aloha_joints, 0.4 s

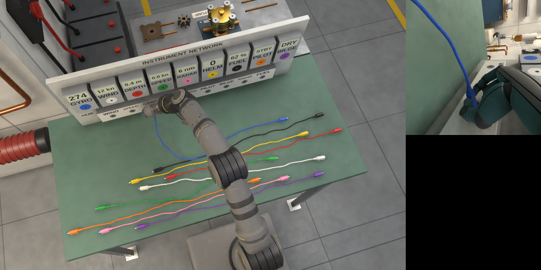R joints -7 50 2 71 60 39 -138, 646 182 70, 55 3 -83, -5 100 0, 2, tips 18 28 91, 16 48 91, 5 38 53. Torso joints 579. Base. Camera 71 149 1181, 35 -10 -93, -29 -96 -1
[-0.123, 0.870, 0.028, 1.246, 1.040, 0.686, -2.416, 0.03, 0.018, 0.028, 0.091, 0.016, 0.048, 0.091, 0.005, 0.038, 0.053, 0.579, 0.000, 0.000, 0.000]

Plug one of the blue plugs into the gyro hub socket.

[-0.123, 0.905, 0.012, 1.181, 1.025, 0.703, -2.387, 0.00, 0.018, 0.053, 0.073, 0.021, 0.024, 0.072, 0.005, 0.038, 0.053, 0.579, 0.000, 0.000, 0.000]
